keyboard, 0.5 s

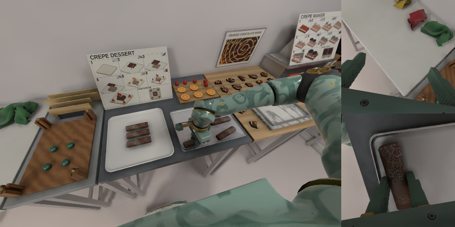R 117 526 273, 1 100 0, -35 1 94, 28. L -668 177 -62, -63 65 43, 57 1 82, 102. Base. Head -15 50. Camera 549, 0 77 64, 100 0 0

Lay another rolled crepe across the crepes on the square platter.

R> r37 x1
